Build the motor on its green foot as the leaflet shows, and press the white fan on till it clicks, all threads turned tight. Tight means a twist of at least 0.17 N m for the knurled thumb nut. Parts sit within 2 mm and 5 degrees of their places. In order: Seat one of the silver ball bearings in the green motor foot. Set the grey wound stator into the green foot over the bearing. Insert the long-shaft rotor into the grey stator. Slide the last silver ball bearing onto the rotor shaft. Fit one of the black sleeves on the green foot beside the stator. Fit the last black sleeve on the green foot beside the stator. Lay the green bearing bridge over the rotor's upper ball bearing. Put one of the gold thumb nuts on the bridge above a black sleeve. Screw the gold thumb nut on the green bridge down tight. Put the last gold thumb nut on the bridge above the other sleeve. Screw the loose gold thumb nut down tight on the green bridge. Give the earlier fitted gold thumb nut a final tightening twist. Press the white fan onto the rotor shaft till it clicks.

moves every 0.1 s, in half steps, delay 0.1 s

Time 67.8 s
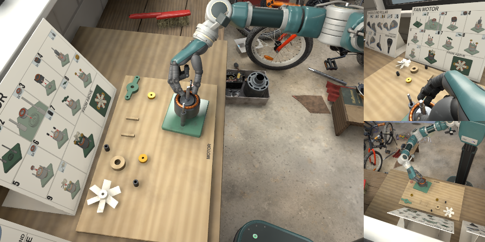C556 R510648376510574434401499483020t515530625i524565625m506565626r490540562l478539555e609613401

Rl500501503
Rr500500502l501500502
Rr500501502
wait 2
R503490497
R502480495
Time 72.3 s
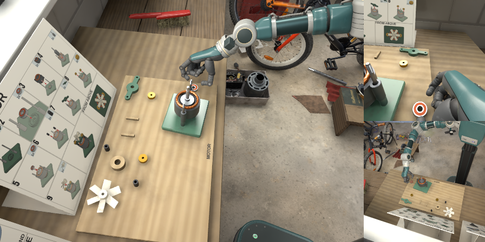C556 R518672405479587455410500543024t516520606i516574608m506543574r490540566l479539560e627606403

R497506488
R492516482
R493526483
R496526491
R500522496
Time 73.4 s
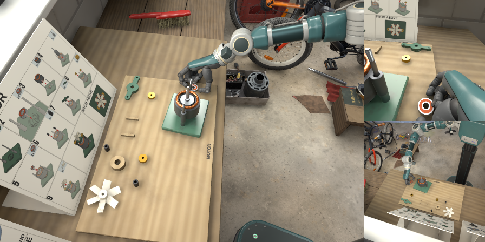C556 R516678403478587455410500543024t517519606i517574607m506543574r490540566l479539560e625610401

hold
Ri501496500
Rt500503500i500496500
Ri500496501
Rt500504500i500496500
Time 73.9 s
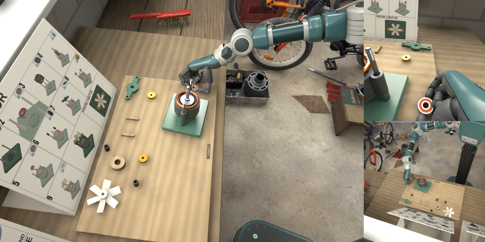C556 R516679403478586455410500543018t517523606i517568607m506543574r490540566l479539560e625610401

Rt500504500i500495500
Rt499500500i500499500l500500499
Rt500502499i501497499m500500498r500500498l500500498
Rt500504498i501495497m500500497r500500497l501500497
Rm500500497
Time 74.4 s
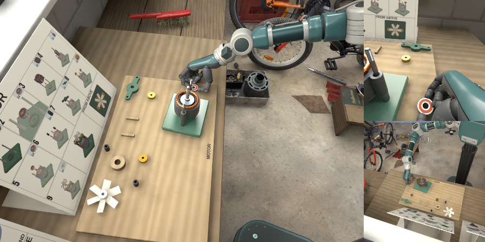C556 R516678403478587455410500543015t517525606i518566608m506543573r490540565l479539559e625610401

Rt500505499i501493498m500500497r500500497l501501497
Rm500500497r500500497
R501496497i501494498m500500497l500500498
R501482497i501493498m500500497r500500497l500500498
R501462497i501494498m500500497l500500498
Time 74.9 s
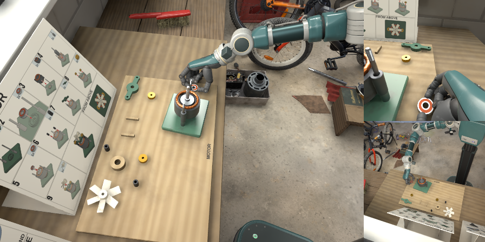C556 R516678403479587455410500543014t517526607i518566608m506543569r490540561l479540555e625610401

R501432497t500502499i500496499m500500497r500500497l500501498
R500408496t500501499m500501498r500501499
R500392496m500501500
R499392492500498500500t500502499r499502500
R495412483500490500500i501495498
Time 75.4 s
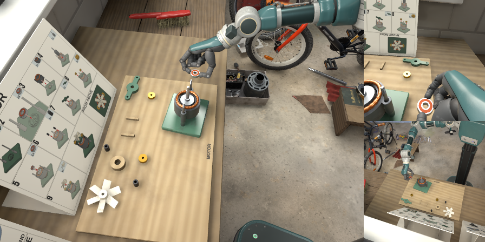C556 R516658403478587455410500543015t517526606i517566608m506544566r490541559l479540553e629601404

R491438473500478500500t500503499m500500499r499501499
R486460467500468500500t500504498i501494497m500500498r500501498l500501499
R485470461500462500500t500502499i501496498e466516502
R483474455498460501500t500501499m500500501r500501500
R485476454500460500500r500500501l500499501
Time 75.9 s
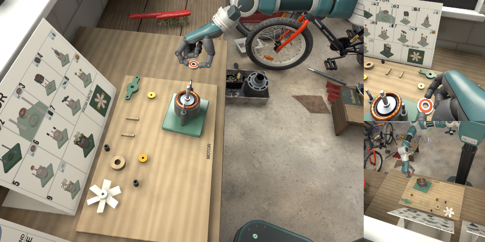C556 R514645396490587451402500521014t517526607i517566608m506544564r490542557l478541552e625599405

R484480452500460500500r500499502
R485478454500460500500m500500501l501499502
R484478452500460500500
R485478454500460500500
R485488461500460500500
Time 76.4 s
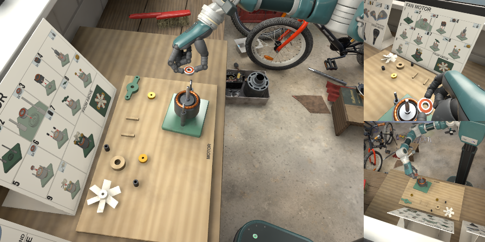C556 R510640384507587451401500485015t517526606i518566608m506544566r490541559l479540554e613605404

R488498468500462500500
R493510479500470500500
R498514490500478500500
R501510497
R501504497500496500500
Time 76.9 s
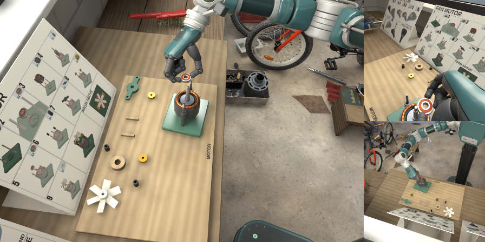C556 R509641379521586454409500459015t517526606i518566608m506544566r490541559l479540554e600609402

R503500497
hold
hold
R501500493
R504500489
R505500487
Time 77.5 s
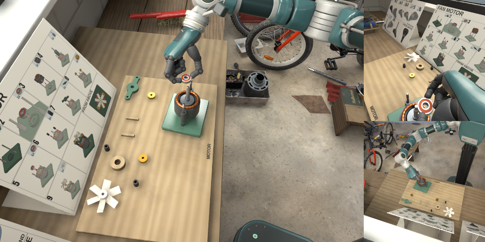C556 R509641379521586454409500459015t517526606i518566608m506544566r490541559l479540554e600609401

R505500487
R505500487
R505500487
R505500487
R506502489
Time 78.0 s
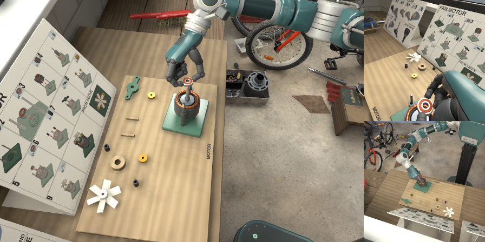C556 R510642376521586454409500459015t517526606i518566608m506544566r490541559l479540554e601610401

R505506491
R502508495
R501506497
R501506497
R501506497
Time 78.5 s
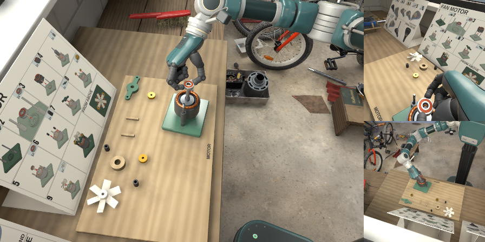C556 R511644375521586454409500459015t517526606i518566608m506544566r490541559l479540554e602610401

R501508497
R501508497
R501510497
R501510497
R500512496
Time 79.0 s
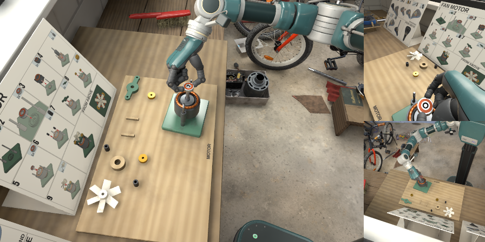C556 R511646375521586454409500459015t517526606i518566608m506544566r490541559l479540554e602611401

R500510496
R503510497
R503510497
R501510497
R501510497
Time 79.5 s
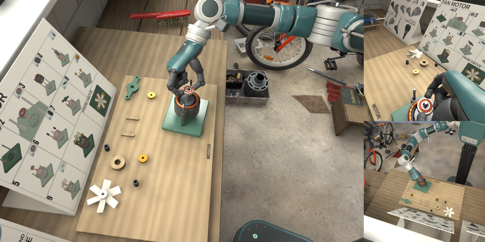C556 R511649375521586454409500459015t517526606i518566608m506544566r490541559l479540554e602612400

R501510497
R501510497
R501510497
R501510497e498498501
R501510497
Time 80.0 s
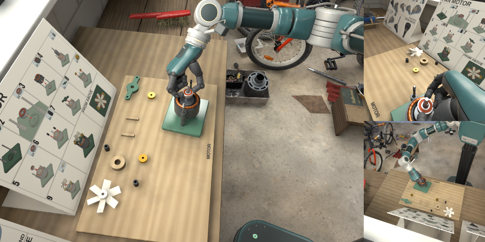C556 R510652375521586454409500459015t517526606i518566608m506544566r490541559l479540554e602614400

R501510497
R503510497
R503510497
R501508497
R501506497
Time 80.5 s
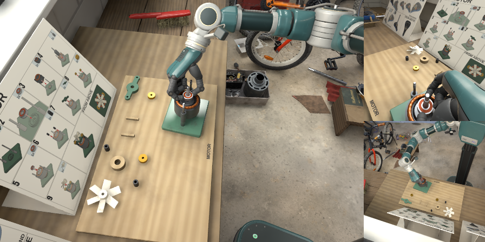C556 R511655375521586454409500459015t517526606i518566608m506544566r490541559l479540554e602614400

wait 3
Ri500498500
Rt500499500i500499500
Ri500501500
Rt500498500i500502499
Rt500497500i500502500
Rt500497500i500503500
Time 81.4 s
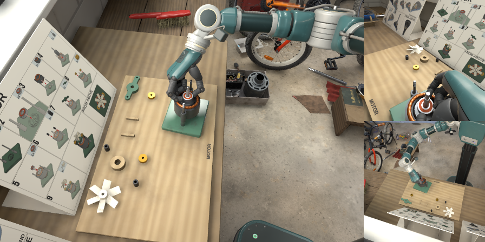C556 R511656375521586454409500459017t517524606i518568608m506544566r490541559l479540554e602614400

Rt500497500i500503500
Rt499499500i499503500m500500502r500500502l500500502
Rm500499505r500499504
Rm500500505r500499505
Rm500500505r500499503l500500502
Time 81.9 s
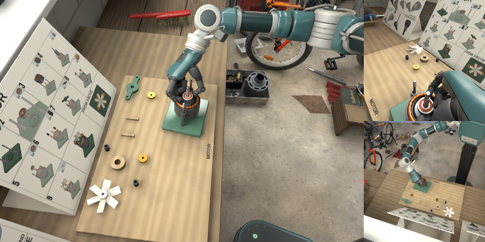C556 R511656375521586454409500459021t517521606i517572608m506544570r490541562l479540556e602614400

Rm500500503r500500502
Rr500500502l500500502
Rm500500501
Rm500500501
R501490497t501505500i501495500l501499502
R501474497
R501448497i501495500
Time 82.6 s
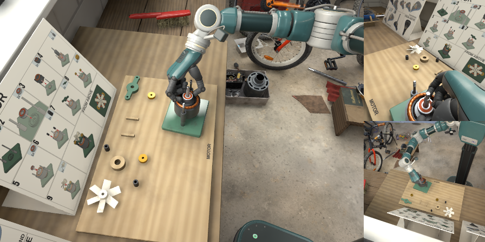C556 R511655375521586454409500459020t517522606i517571608m506544574r490540566l478540558e602614400

R500422496t500502500
R495414489500504500500t500501500
R490426476498510501500t500499500
R483456466496520502500t500500499i500497499m500500499r500500499l500500499
R478486459496530502500t500501500i500499500m500500501r499500500l500500499
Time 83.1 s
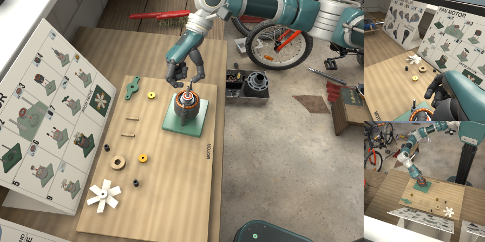C556 R509638373519586453408500462013t517527606i518567608m506544574r490540566l479539560e602609402

R476512454494538501500t500502499i500498499m500500499r500500499
R474528448494540501500t500501500i500501500m500500501r500500501l500500501
R472534445494540502500e514512496
R471536443494540502500
R472536445494540502500
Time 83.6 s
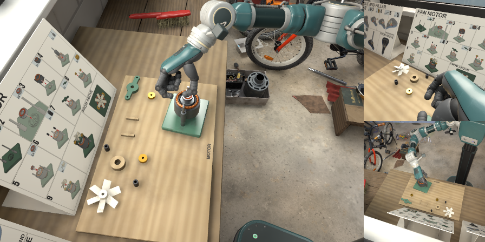C556 R502641361503584446400498492012t517528606i518566607m506544574r490540566l479539560e606611401

R471536443494540502500
R470536441494538502500r500500499
R470536441494538502500
R470536441494540502500
R471534443494540502500
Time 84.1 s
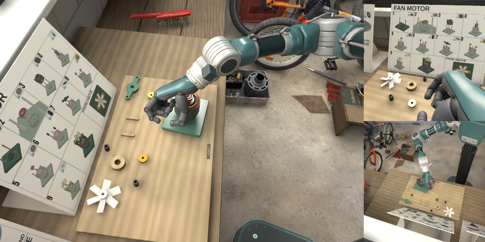C556 R494650347482581444404497526012t517528606i518566607m506544575r490540566l479539560e603619397

R469534444494540502500
R469536444494540502500
R469536442494542502500
R469536442494542502500
R471536443494540502500
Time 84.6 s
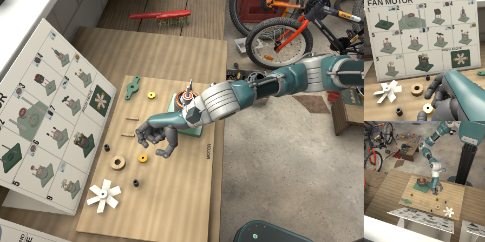C556 R485659333462577449419497558012t517528606i518566607m506544575r490540566l479539560e597639380

R474540448494540501500
R481538460496536500500e480540417
R491534478498528501500
R499524492500518500500
R502514499500508500500
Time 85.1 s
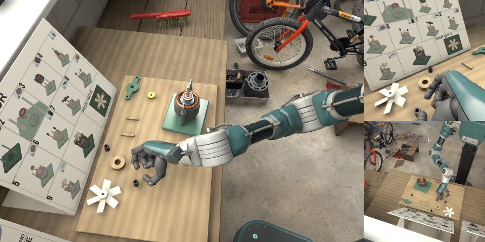C556 R478669322446574460441500581012t517528606i518566607m506544575r490540566l479539560e592652358

hold
hold
hold
R493500490
R484504483
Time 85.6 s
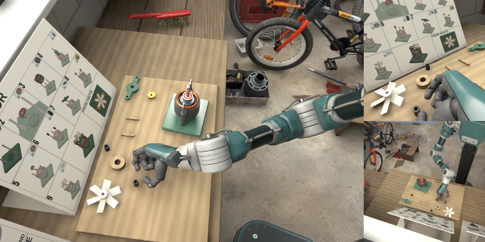C556 R478671323445574462444500583012t517528606i518566607m506544575r490540566l479539560e592653356

R479512481
R481518482
R489522489
R498526494
R502524499
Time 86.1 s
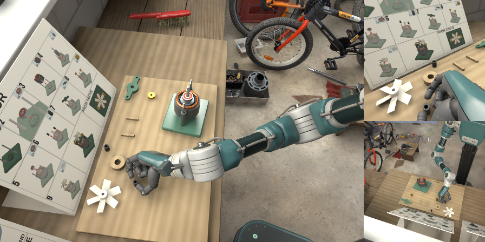C556 R474675319445575462444500583012t517528606i518566607m506544575r490540566l479539560e589654352

R501516497
R501510497
hold
hold
hold
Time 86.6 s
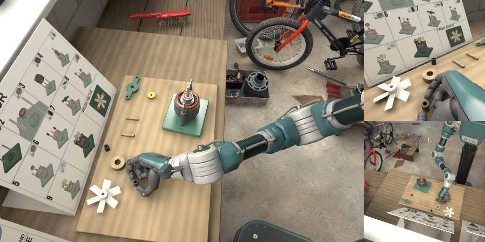C556 R474677319445575463444499583012t517528606i518566607m506544575r490540566l479539560e590654351

R503500497t500505500i500495500
R505494496e501498508
R503492497
Ri500495500
Rt500501500
Rt500501500i500495500
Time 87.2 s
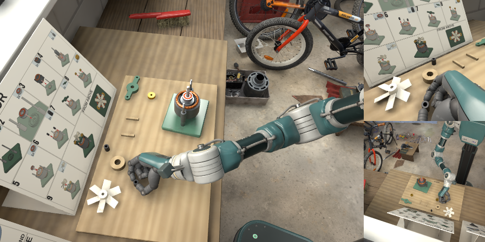C556 R475676319445575462444500583005t517533606i518561608m506544575r490540566l479539560e590654352

Rt500499499i500499499m500500499
Rt501502498i501498498m500500497r500500498l500500498
Rr500500497l501500497
Rt501504499i501497499m500500497
Rm500500497r500500497l501501497
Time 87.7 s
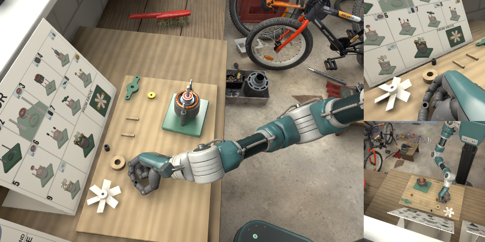C556 R475676319445574462444500583003t518533605i519559607m506544572r490540564l479539558e590654352

Rt499502500i500496499m500500497r500500497
Rt499503499m500500497l500500498
Rm500500497r500500497l500500498
R501496497m500500497l500500498
R501484497
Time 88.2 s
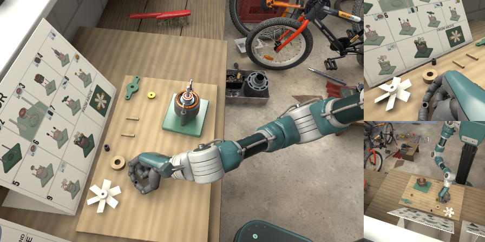C556 R475676319445574462444500583002t518534606i518558608m506544568r490540560l479540555e590654352

R501466497t500503499i501496498m500501498r500501499l500501498
R501438497
R502414499e475486513
R503398503m500500499r500501499e468482518
R509398511e469480524
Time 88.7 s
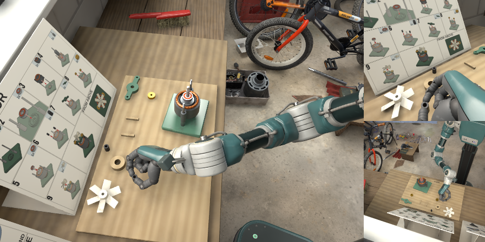C556 R475664319445574462444500583003t518534606i519558608m506545565r490541558l478541552e587652353

R523412534500496500500
R537430560500492500500
R547452580500492500500
R553470588500492500500e562472578
R556482589500490500500e574466581
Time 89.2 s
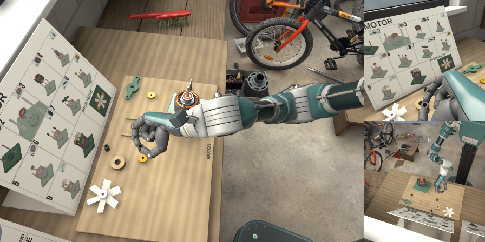C556 R481644331446574460441500581003t518534606i519558608m506544564r490541558l478541552e588647365

R555482592500490500500e581460578
R556482589500490500500e583454573
R554480590500492500500
R555482592500492500500
R555482592500492500500
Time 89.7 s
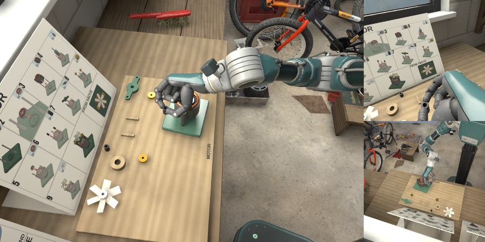C556 R495639355450574456435500576003t518534606i519558608m506544564r490541558l478541552e608637384

R556482591500492500500
R556482591500492500500
R555482592500490500500e586398544
R553488588500490500500
R540518568500492500500
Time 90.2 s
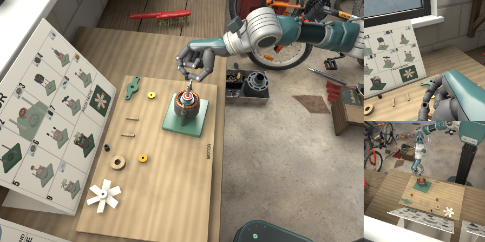C556 R509635379453574452429500570003t518534606i519558608m506544564r490541558l478541552e630617397

R526548541500492500500
R512556517500494500500
R504542505
R500522496500498500500
hold
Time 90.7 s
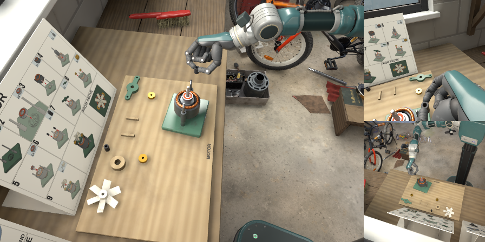C556 R515643390456574449425500566003t518534606i519558608m506544564r490541558l478541552e638608399

hold
hold
R500500496
R497500493
R493500490
R493500488
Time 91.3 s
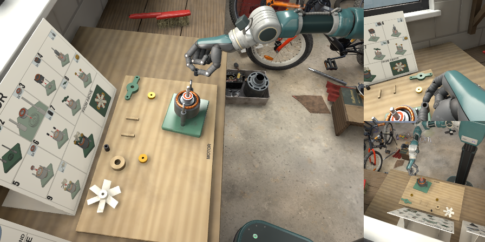C556 R515644389457574449424500565003t518534606i519558608m506544564r490541558l478541552e638609399

R493500488
R493498488
R493500488
R494500487
R495500489
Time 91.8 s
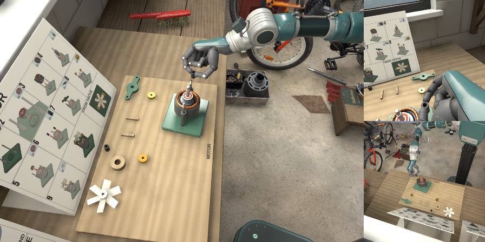C556 R513645387457574449424500565003t518534606i519558608m506544564r490541558l478541552e636613398

R494502492
R497504493
R498504494
R500504496
R501504497
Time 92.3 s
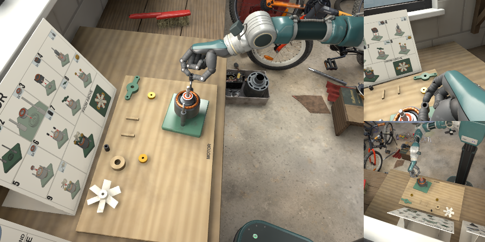C556 R512646386457574449424501565003t518534606i519558608m506544564r490541558l478541552e634615397

R501506497
R501508497
R501510497
R502510495
R500510496
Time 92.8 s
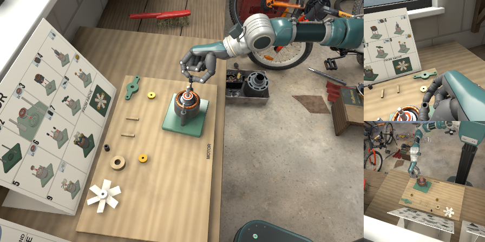C556 R512648386457574449424500565003t518534606i519558608m506544564r490541558l478541552e634616397

R500510496
R501510497
R501510497
R501510497
R501510497
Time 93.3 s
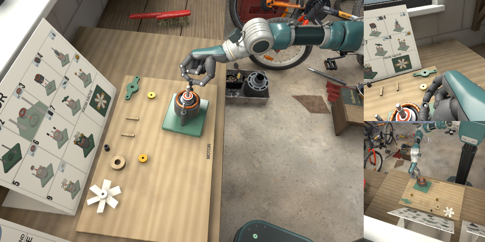C556 R512651385457574449424501565003t518534606i519558608m506544564r490541558l478541552e634617396

R501510497
R501510497
R501510497t501504498r499501500
R501510497
R501510497
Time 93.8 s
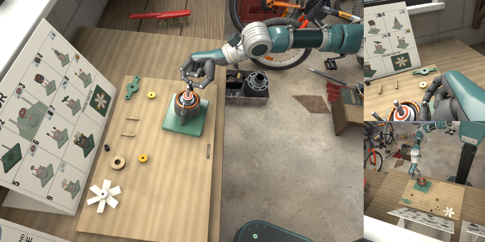C556 R512654386457574449424500565003t518534606i519558608m506544564r490542558l478541552e634618395

R501510497
R500508496
hold
hold
hold
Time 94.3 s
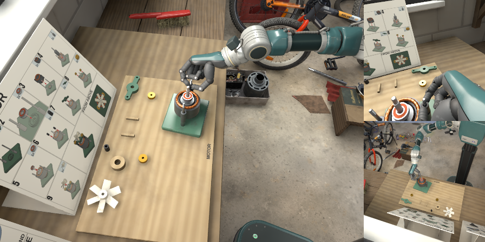C556 R512656386457574449424500565002t518534606i519558608m506544564r490542558l478541552e634620394

R502498499t500502499i500498499
R504496498t499500500i500499500
Rt500499500i500501500
Rt500498500i500502500
Rt500497500i500502499
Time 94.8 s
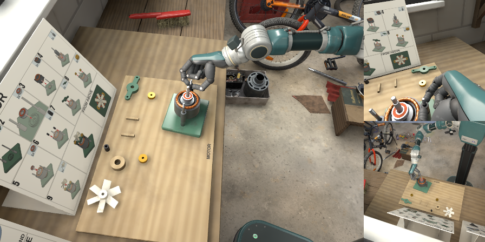C556 R512656386457574449424501565004t518533606i518559608m506544564r490542558l478541552e635619395

Rt500496501i500503500
Rt500497500i500504500m500500502r500500501l500500501
Rt500499500m500499505r500500503
R501496497t499499500i499503500m500500506r500500504l500498505
R501484497t499499500i499502500m500500506r500500504
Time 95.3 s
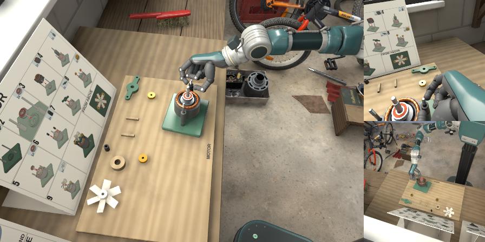C556 R512656386457574449424501565010t518529606i518564608m506544567r490542559l478541553e635619395

R501466497i499502500m500500505r500500502l500500503
R498438496t500499500r500500502l501501503
R495420493m500500502r500500502l501500502
R478426479500508500500m500500501l501499502
R456448464500518500500
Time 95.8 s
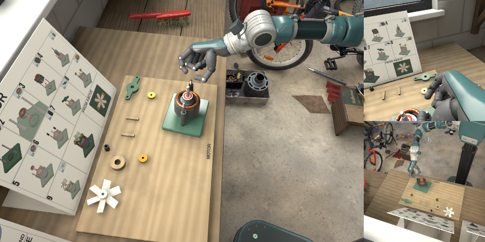C556 R511643385456574449425500566012t517528606i517566608m506544573r490542564l479540559e634615397

R434480448500526500500r500499501l500500501
R419504439502530499500
R415518434502532499500
R415520434500534500500r500499501
R417520433500534500500
